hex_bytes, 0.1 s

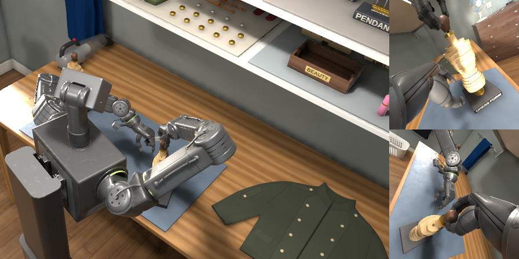R 30 1275 1220, 1 100 0, -37 0 93, 24, tips 12 23 104, 19 61 105, 5 58 105, -8 35 48, -18 34 43. L -36 1407 1300, 16 93 -32, -92 26 30, 23, tips 12 -15 104, 13 -64 105, 5 -37 62, -9 -34 55, -18 -34 49. Base. Camera 1596, 8 70 71, 99 -11 0

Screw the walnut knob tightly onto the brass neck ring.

8108048038068077E3E477FB7DB80F80080080080080D803800800800800800800800800800800800800B7D800800800800800800800800800800800800800800800800800800
